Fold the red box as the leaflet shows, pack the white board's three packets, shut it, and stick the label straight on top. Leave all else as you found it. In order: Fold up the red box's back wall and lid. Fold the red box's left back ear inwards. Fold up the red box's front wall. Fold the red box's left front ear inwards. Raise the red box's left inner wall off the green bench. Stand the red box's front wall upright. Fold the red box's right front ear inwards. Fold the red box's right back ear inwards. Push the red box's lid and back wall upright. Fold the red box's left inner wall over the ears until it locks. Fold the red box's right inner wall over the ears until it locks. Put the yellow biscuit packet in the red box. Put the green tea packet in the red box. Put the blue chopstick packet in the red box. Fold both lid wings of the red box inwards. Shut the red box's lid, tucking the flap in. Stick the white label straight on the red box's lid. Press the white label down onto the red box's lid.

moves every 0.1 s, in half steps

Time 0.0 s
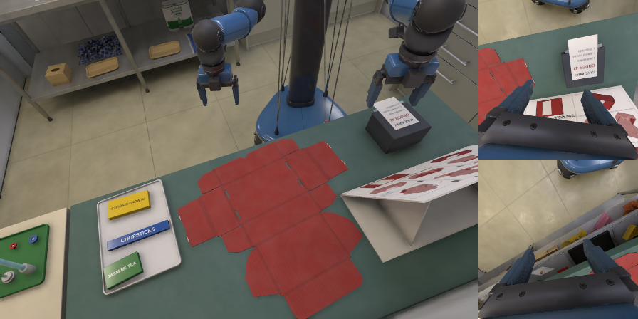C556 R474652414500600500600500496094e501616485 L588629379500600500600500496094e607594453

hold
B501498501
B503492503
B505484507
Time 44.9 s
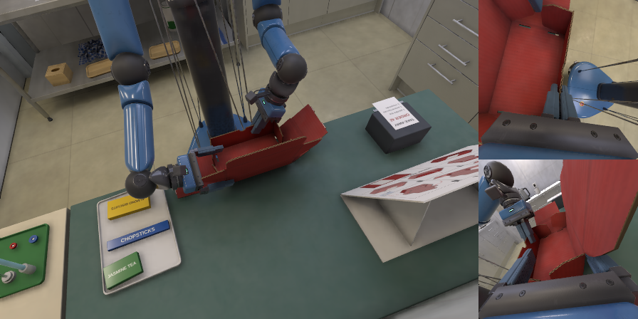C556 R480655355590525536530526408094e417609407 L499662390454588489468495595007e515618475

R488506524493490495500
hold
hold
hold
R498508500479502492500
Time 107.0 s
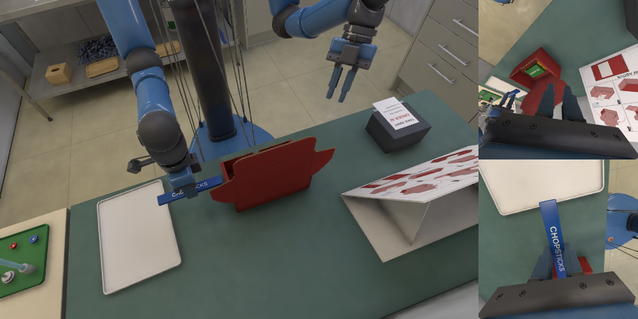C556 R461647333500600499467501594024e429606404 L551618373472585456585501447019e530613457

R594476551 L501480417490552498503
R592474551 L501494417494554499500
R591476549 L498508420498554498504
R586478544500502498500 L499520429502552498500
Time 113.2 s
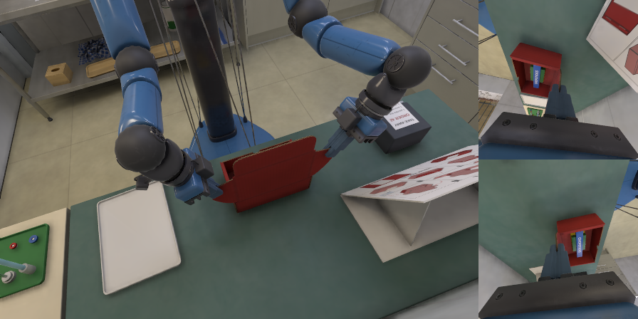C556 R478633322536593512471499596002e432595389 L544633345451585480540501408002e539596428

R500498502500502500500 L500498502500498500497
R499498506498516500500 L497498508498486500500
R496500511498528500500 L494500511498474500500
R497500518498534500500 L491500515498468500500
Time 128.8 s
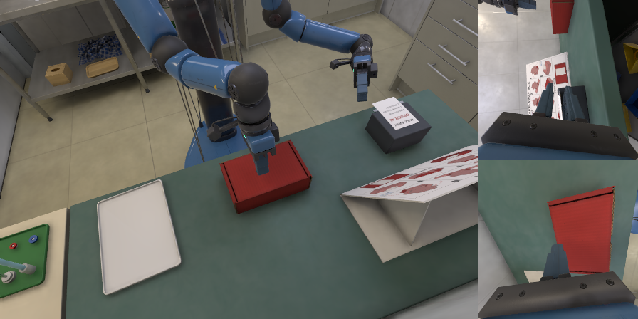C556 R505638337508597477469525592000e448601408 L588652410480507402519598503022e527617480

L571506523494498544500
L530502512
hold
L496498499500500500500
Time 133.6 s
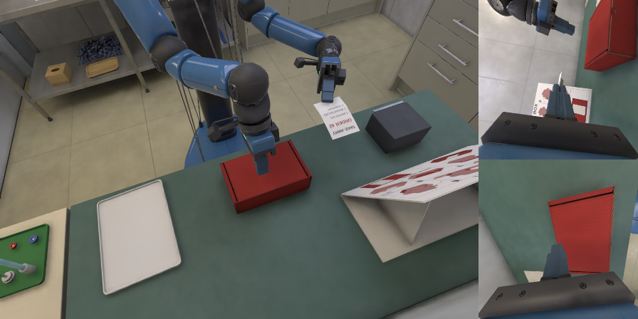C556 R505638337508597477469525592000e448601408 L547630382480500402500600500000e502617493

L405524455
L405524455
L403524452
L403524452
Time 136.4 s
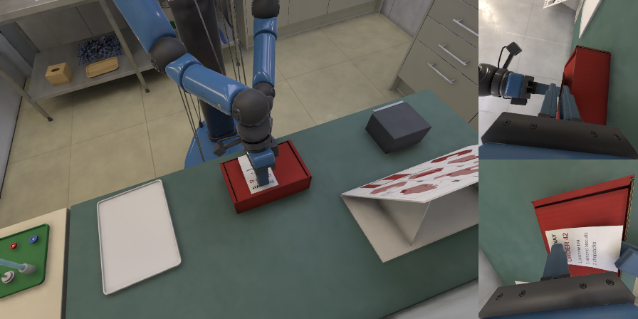C556 R505653338508597477469524592000e446603410 L497649361481500402500600500013e514618490

R493476519 L507490552
R487482536 L519480554
R486496542 L530460558
R487508536 L536448557
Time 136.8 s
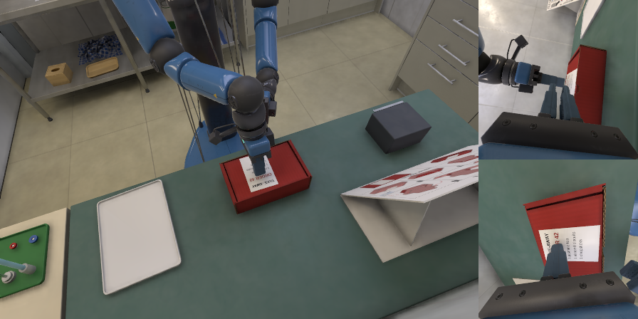C556 R502651345508597477469525592000e443606415 L502643373481500402500600500013e515616504

R492520523 L524466535
R497524508 L508488510
R500520498
R501512496
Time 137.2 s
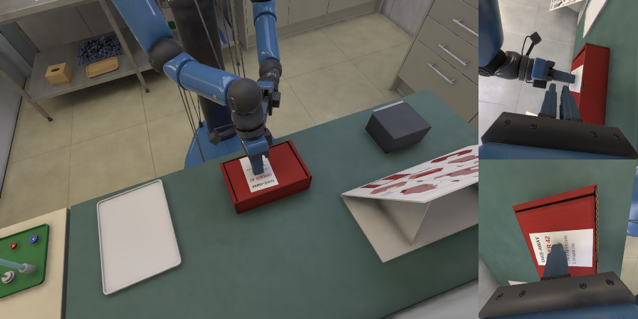C556 R502654347508597477469525592000e441608417 L504640376481500402500600500013e513614509

R500510500
R500506500
R500494500
R500480502
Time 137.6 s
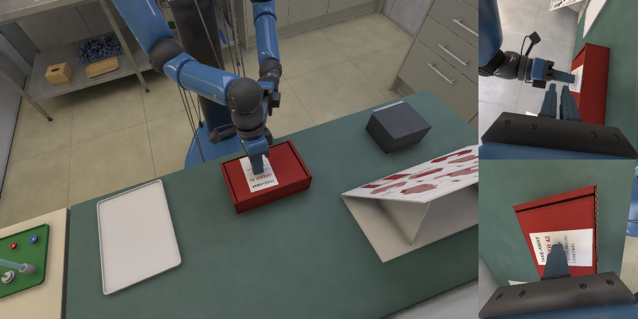C556 R502653347508597477469524592000e442608417 L504640376481500402500600500013e513615509

R493474517
R487482536
R484498544
R487508536
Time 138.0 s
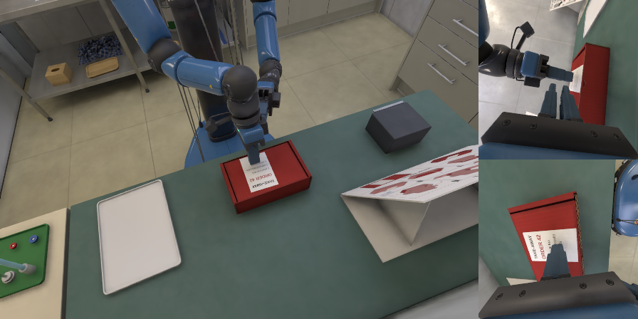C556 R499651354508597477469525592000e439610421 L504640376481500402500600500013e513615509

R494520521
R499526506
R500522498
R500514500
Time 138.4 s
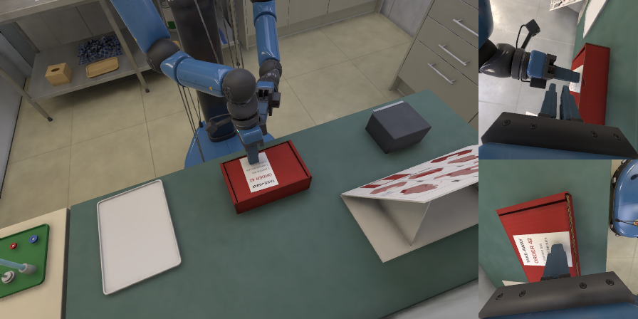C556 R499655356508597477469525592000e437612424 L504640376481500402500600500013e513614509

hold
hold
hold
hold
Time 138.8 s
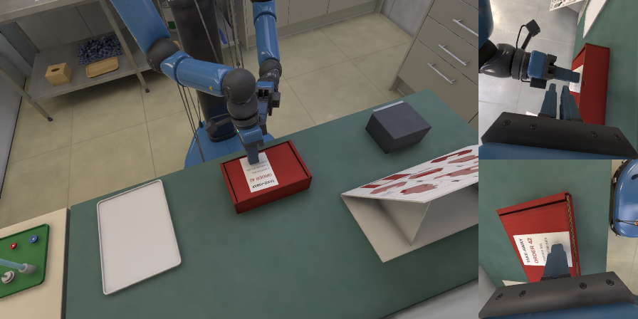C556 R499655356508597476469525592000e437612424 L504640376481500402500600500013e513615509

hold
L502500498
L503500496
hold
hold
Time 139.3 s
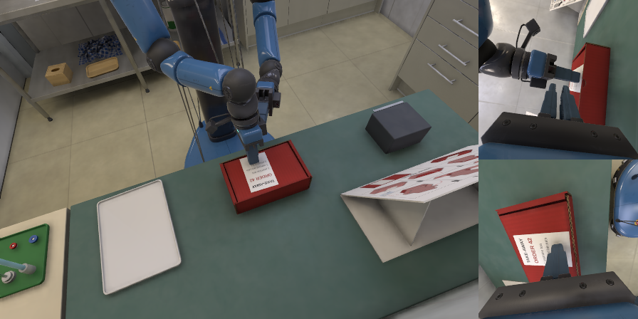C556 R499655356508597476469525592000e437612424 L504640376481500402500600500013e513615509

hold
R496476501502500498510 L515470495500500500519
R491444503502504498515 L530440491500500500538
R466434510499518492500 L536426490
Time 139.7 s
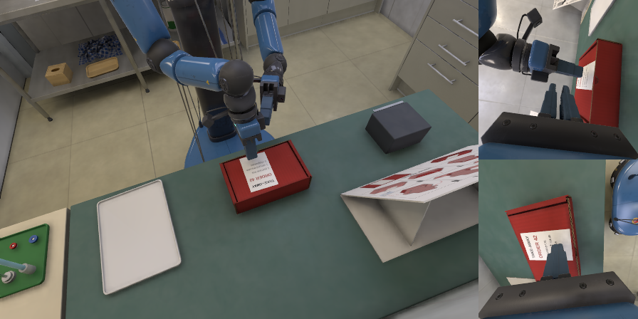C556 R497647356509597477472525593001e437612423 L508632374481500402500600500013e511614509

R433444525499534486521 L536424492
R410454535499544482500 L525446496
R404456536500550480505 L511478498
R403460533502550478500
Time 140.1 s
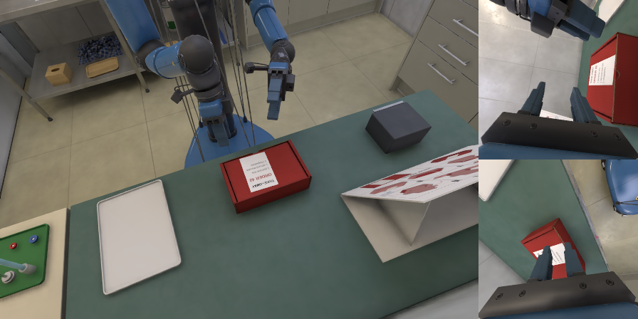C556 R478637363514595472508527596026e425616433 L513623373481500402500600500051e509614509

R403462531502550478506
R403466529500552478500 L500500500
R400470525500556478506
R400482517500558476500
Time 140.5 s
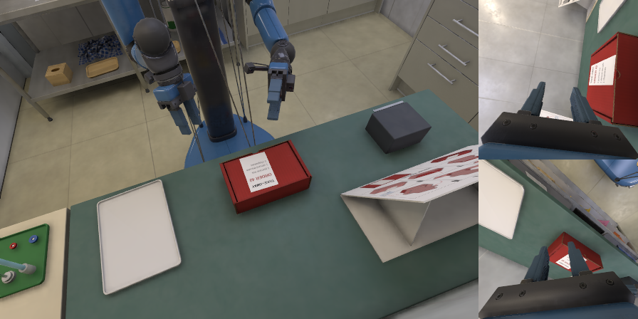C556 R457629369519592466549521584038e413618446 L513623373481500402500600500051e509614509

R404494505500558476506
R407504498500558476500
R408508494500560476506
R408508494498560477500
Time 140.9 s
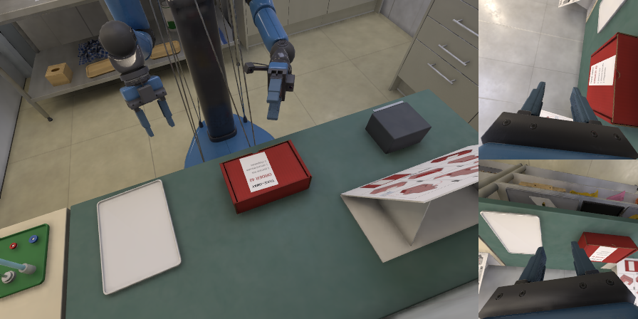C556 R436630369519588457584508554050e408618460 L513623373481500402500600500051e509614509

R410506494498558477500
R436504497499540484500
R474502497499516494500
R496502499500504500500
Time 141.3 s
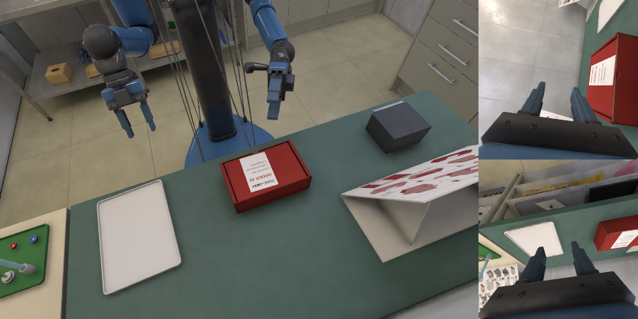C556 R425631368517586452595499532050e411616467 L513623373481500402500600500051e509614509

hold
hold
hold
hold
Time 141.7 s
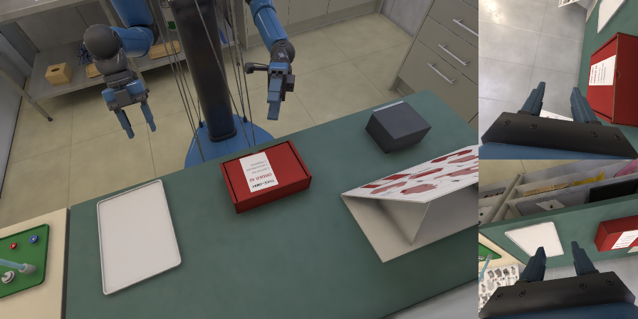C556 R425631368516586452595500532050e411616467 L513623373481500402500600500051e509614509

hold
hold
hold
hold
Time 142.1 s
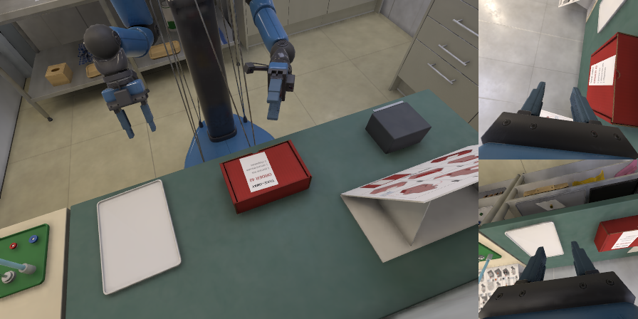C556 R425631368516586452595500532050e410616467 L513623373481500402500600500051e509614509

hold
hold
hold
hold
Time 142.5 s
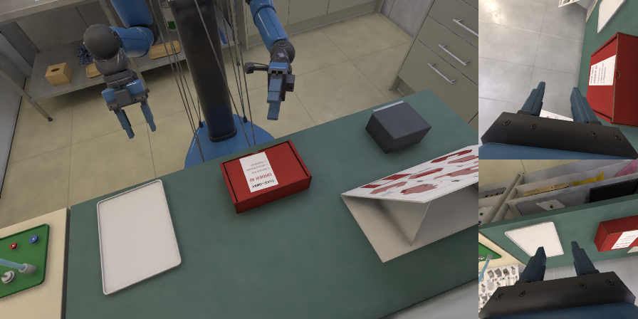C556 R425631368516586452595500532050e410616467 L513623373481500402500600500051e509614509

done
